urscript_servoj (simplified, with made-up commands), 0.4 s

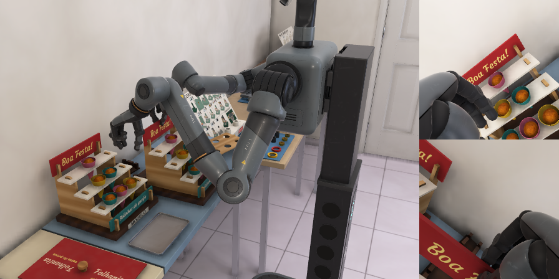R joints 53 23 -59 105 24 -92 72, 557 68 246, -1 3 -100, 100 7 -1, 0, tips 17 38 123, 24 55 125, 6 55 125, -14 43 56. L joints 3 31 15 135 33 -102 14, 474 367 295, 0 1 -100, -100 -4 0, 34, tips 17 -21 124, 26 -71 125, 6 -72 124, -13 -40 66. Torso joints 742. Base. Camera -256 1287 837, 40 -81 -42, -90 -44 -1
right: servoj([0.9286, 0.3982, -1.0211, 1.8367, 0.4276, -1.6090, 1.2623])
right: rq_move(254)
right: set_thumb([0.017, 0.038, 0.123])
right: set_index([0.024, 0.055, 0.125])
right: set_middle([0.006, 0.055, 0.125])
right: set_ring([-0.014, 0.043, 0.056])
left: servoj([0.0594, 0.5482, 0.2561, 2.3491, 0.5683, -1.7719, 0.2508])
left: rq_move(164)
left: set_thumb([0.017, -0.021, 0.124])
left: set_index([0.026, -0.071, 0.125])
left: set_middle([0.006, -0.072, 0.124])
left: set_ring([-0.013, -0.040, 0.066])
set_torso([0.742])
set_base([0.000, 0.000, 0.0000])

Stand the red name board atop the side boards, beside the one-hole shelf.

right: servoj([0.9188, 0.4007, -1.0524, 1.8414, 0.3775, -1.5949, 1.2788])
right: rq_move(255)
right: set_thumb([0.020, 0.057, 0.115])
right: set_index([0.023, 0.042, 0.120])
right: set_middle([0.006, 0.047, 0.121])
right: set_ring([-0.013, 0.043, 0.056])
left: set_thumb([0.016, -0.021, 0.124])
left: set_middle([0.006, -0.072, 0.125])
